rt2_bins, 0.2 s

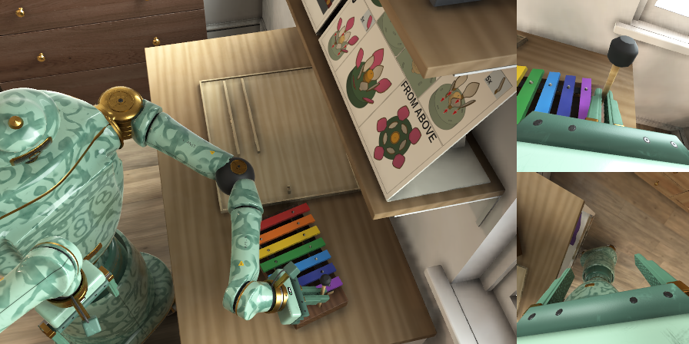R 417 -141 290, 0 0 -100, 0 -100 0, 110. L 710 228 99, 53 68 -51, 79 -61 1, 7. Base. Camera 867 -208 1206, -35 46 -82, 79 61 0

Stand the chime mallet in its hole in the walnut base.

0 128 128 128 128 128 128 0 128 128 125 128 128 128 255 128 128 128
